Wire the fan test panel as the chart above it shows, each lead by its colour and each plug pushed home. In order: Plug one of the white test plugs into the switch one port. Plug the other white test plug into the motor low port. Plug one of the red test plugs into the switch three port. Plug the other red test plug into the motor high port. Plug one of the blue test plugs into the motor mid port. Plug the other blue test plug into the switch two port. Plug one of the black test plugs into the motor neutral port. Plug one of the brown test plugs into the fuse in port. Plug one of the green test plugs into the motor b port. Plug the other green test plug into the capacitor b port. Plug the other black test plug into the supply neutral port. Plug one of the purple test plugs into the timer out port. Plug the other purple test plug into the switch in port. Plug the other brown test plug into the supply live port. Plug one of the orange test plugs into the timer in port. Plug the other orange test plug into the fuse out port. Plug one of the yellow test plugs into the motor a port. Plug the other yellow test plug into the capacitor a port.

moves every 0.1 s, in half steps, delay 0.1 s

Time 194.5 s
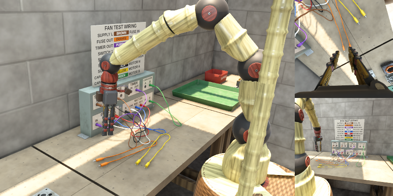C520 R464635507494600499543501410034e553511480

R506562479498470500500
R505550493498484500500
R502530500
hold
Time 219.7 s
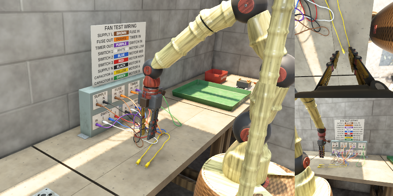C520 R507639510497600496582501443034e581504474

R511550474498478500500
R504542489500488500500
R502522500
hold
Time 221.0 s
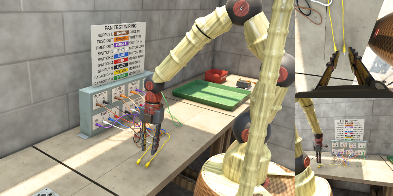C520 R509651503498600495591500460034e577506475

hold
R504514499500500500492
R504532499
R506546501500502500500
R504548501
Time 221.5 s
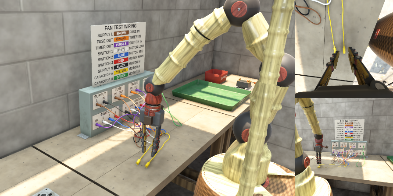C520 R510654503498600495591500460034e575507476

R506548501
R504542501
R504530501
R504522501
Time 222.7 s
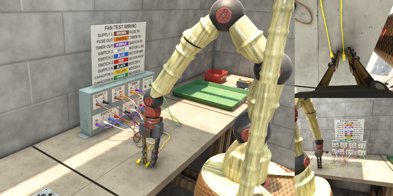C520 R510667503499600495591499458025e566512481

R498504502
hold
hold
hold
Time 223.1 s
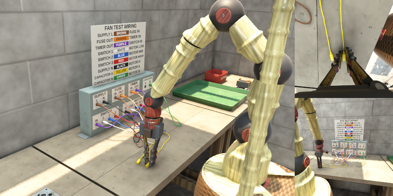C520 R510667503499600495591499458011e566512481

hold
R503492506
R504472511
R511448518500502502500
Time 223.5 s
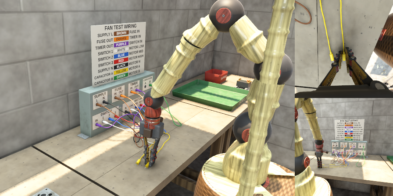C520 R510667503499600495591499459011e566512481

R515426526500504502500
R519414537500512502500
R524406555500522500500
R530408576500532500500
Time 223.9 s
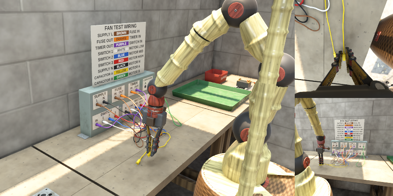C520 R512654509496600495589501455011e577507477

R535420593500538500500
R542438606502542500500
R543456614502542500500
R546470620502542500500
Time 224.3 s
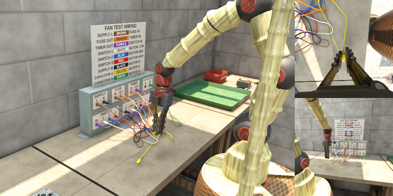C520 R519638526494600496576502435011e585503476

R547476622504542499500
R547476622504542501500
R547476622504542501500
R545476622504544499500
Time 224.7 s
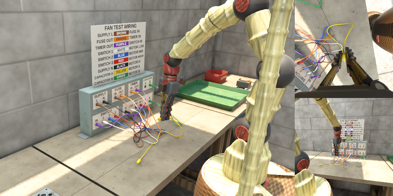C520 R527633547492600498557503418011e585504482

R545478622504544499500
R541478623504542499500
R535478624504542499500
R521476626504542499500
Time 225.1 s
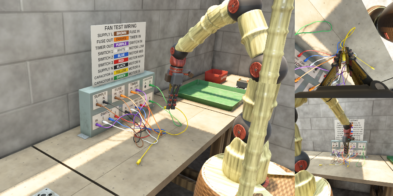C520 R536629575492600502526504404011e583505493

R507478627506542501500
R490478626506542501500
R476478622504544499500
R461490619504544499500
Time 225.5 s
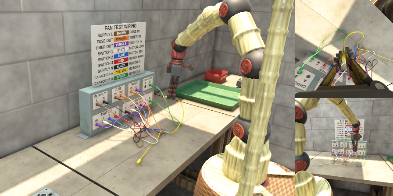C520 R538625601493600507497506400011e580510508

R452510615506542499500
R449540599506542501500
R449570578506542501500
R455592555504540501500
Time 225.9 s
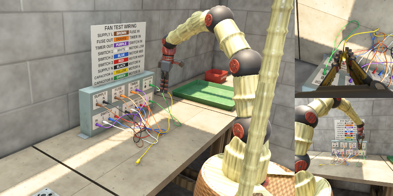C520 R530627624496599510468508406011e571521526

R460600538504536501500
R464590527504528501500
R467574520504518499500
R471550518502510500500
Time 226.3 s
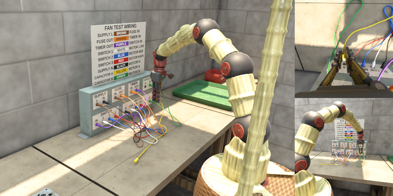C520 R521646634499599512446510417011e563534538

R472530515
R480512512
R491502504502500502500
hold
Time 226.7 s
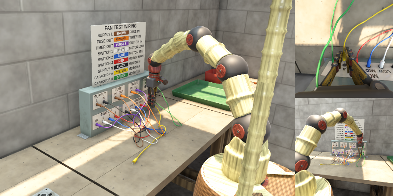C520 R516654638500599512442510419011e559541543

hold
hold
hold
hold
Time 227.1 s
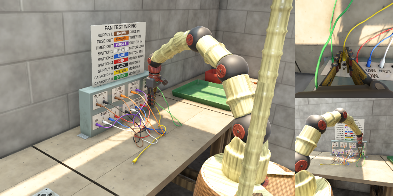C520 R516654638499599513442511419011e559541543

R499496496
hold
R499496496
R499496496
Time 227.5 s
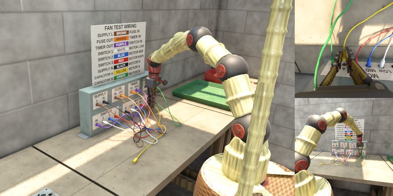C520 R515654638499599513442511419011e559541543

hold
hold
R496496501
R492496503
R491496506
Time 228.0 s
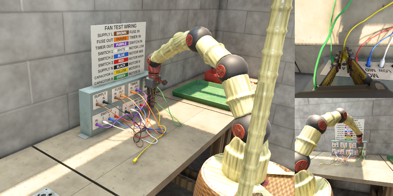C520 R515654638499599513442510419011e559541543

R492496503
R494496503
R494494501
R492494503503500506500
